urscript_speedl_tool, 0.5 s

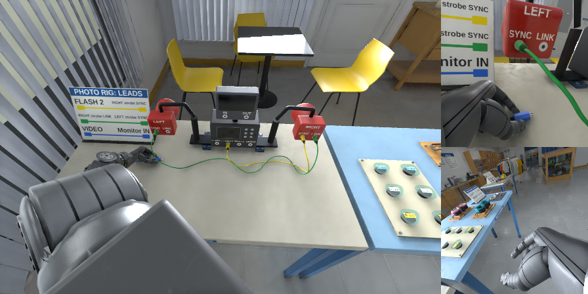R 476 506 -106, 1 63 78, 97 17 -15, 16, tips 12 20 105, 13 60 105, 5 37 62, -8 33 56, -18 33 49. L -280 676 518, 71 70 6, 8 0 -100, 3, tips 13 -28 104, 13 -51 105, 6 -37 56, -8 -34 50, -18 -33 45. Base. Head 44 49. Camera 687, 0 75 66, 100 0 0

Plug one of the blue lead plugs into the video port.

speedl(in_tool([0.000, 0.000, 0.000, 0.00, 0.00, 0.00]), a=5) # right
rq_move(207) # right
set_thumb([0.000, 0.000, 0.000]) # right
set_index([0.000, 0.000, 0.000]) # right
set_middle([0.000, 0.000, 0.000]) # right
set_ring([0.000, 0.000, 0.000]) # right
set_little([0.000, 0.000, 0.000]) # right
speedl(in_tool([0.050, 0.152, -0.031, -0.29, 0.01, -0.11]), a=5) # left
rq_move(254) # left
set_thumb([0.002, -0.005, -0.002]) # left
set_index([0.002, 0.004, -0.001]) # left
set_middle([0.000, -0.002, -0.004]) # left
set_ring([0.000, -0.002, -0.004]) # left
set_little([-0.001, -0.002, -0.003]) # left
set_base([0.000, 0.000, 0.000])
set_head([0.00, 0.00])
